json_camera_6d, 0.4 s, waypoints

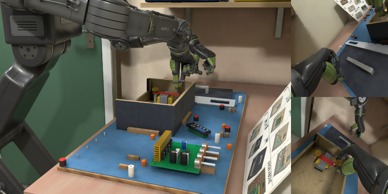R 112 -46 1116, 0 96 29, 34 -27 90, 16, tips 15 32 125, 24 62 126, 6 63 125, -10 43 56, -22 42 51. L 247 -89 1338, 12 98 16, -67 -4 74, 11, tips 18 -28 106, 18 -66 108, 6 -43 74, -10 -40 66, -22 -39 60. Base. Camera 390, -1 -96 -29
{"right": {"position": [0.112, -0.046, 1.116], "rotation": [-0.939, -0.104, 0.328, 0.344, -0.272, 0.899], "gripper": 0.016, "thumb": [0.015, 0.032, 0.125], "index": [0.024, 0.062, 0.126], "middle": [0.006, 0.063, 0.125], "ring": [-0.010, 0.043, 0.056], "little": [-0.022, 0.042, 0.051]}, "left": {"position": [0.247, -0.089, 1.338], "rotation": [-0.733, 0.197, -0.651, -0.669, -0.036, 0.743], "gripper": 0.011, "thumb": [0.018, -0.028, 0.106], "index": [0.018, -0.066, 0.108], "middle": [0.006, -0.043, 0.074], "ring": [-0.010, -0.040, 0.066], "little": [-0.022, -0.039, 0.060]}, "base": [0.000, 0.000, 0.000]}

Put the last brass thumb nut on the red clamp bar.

{"right": {"position": [0.113, -0.041, 1.119], "rotation": [-0.937, -0.151, 0.314, 0.344, -0.256, 0.903], "gripper": 0.001, "thumb": [0.017, 0.049, 0.119], "index": [0.022, 0.052, 0.123], "middle": [0.005, 0.055, 0.122], "ring": [-0.010, 0.043, 0.056], "little": [-0.021, 0.041, 0.052]}, "left": {"position": [0.248, -0.089, 1.339], "rotation": [-0.733, 0.197, -0.651, -0.669, -0.037, 0.742], "gripper": 0.012, "thumb": [0.018, -0.028, 0.106], "index": [0.018, -0.066, 0.108], "middle": [0.006, -0.043, 0.075], "ring": [-0.010, -0.040, 0.066], "little": [-0.021, -0.039, 0.060]}, "base": [0.000, -0.001, -0.001]}
